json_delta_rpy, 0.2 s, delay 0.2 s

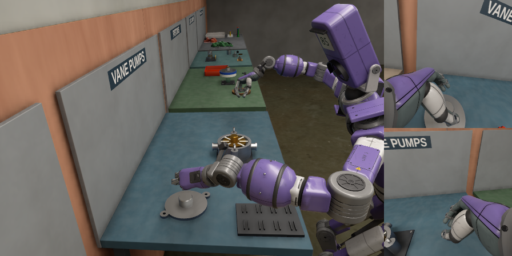R 573 -385 192, 11 56 -82, 98 -18 0, 14, tips 15 32 124, 23 61 125, 7 61 125, -10 41 66. L 619 343 133, 25 -68 -69, -94 -35 -1, 65, tips 15 -7 124, 23 -87 126, 6 -86 125, -10 -40 66. Base. Camera 326 1105 698, 31 -85 -42, -95 -31 -6

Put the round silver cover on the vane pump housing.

{"left": {"position": {"x": 9.9, "y": -3.2, "z": -16.5}, "rotation": {"roll": 1.2, "pitch": 0.8, "yaw": -2.6}}}
